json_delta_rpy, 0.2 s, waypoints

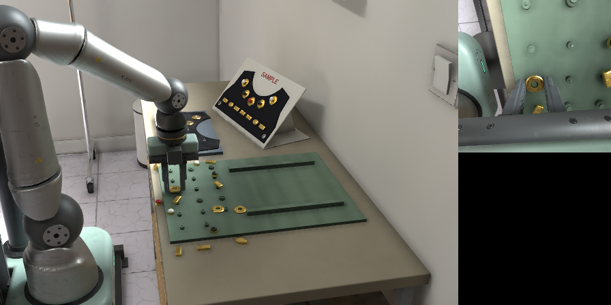R 298 135 28, 0 0 -100, 100 0 0, 26. Camera 213 -959 671, 17 87 -45, 98 -19 0

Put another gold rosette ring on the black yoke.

{"arm": {"position": {"x": 1.9, "y": 8.7, "z": 24.0}, "grip": 0.00}}
